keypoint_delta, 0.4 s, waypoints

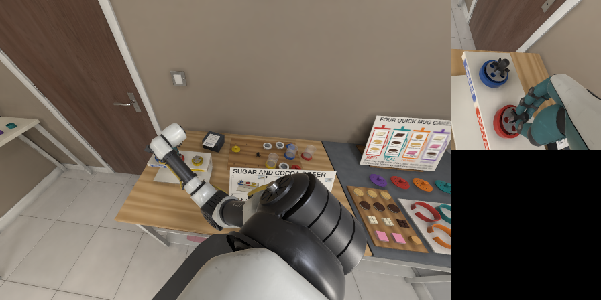R -247 564 506, 6 100 3, -56 1 83, 6, tips 15 35 124, 24 56 125, 6 57 125, -10 43 56, -22 41 51. Base. Head -49 47. Camera 757, 0 73 68, 100 0 0

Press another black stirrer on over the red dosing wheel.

R499495501496500507503500496t502513496i499496498m500495498r500500500l501500500 B500500500
